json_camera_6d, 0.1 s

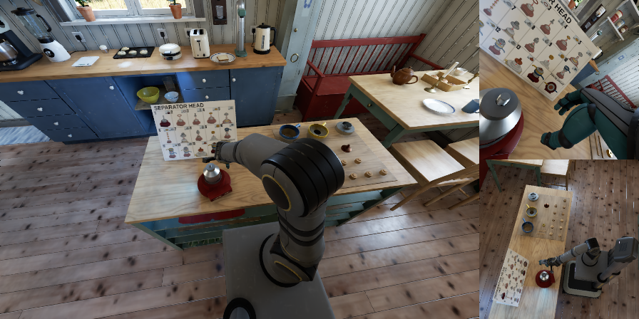R -47 8 720, 0 61 79, 10 -78 61, 44, tips 13 11 105, 20 68 106, 5 67 106. Base. Head -8 52. Camera 725, 0 -62 -79
{"arm": {"position": [-0.047, 0.008, 0.720], "rotation": [-0.995, -0.080, 0.061, 0.100, -0.785, 0.612], "gripper": 0.044, "thumb": [0.013, 0.011, 0.105], "index": [0.020, 0.068, 0.106], "middle": [0.005, 0.067, 0.106]}, "base": [0.000, 0.000, 0.000], "head": [-0.148, 0.908]}

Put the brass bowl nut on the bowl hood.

{"arm": {"position": [0.022, -0.002, 0.743], "rotation": [-0.975, -0.174, 0.135, 0.221, -0.770, 0.599], "gripper": 0.045, "thumb": [0.012, 0.010, 0.105], "index": [0.020, 0.068, 0.106], "middle": [0.005, 0.067, 0.106]}, "base": [0.000, 0.000, 0.000], "head": [-0.148, 0.908]}
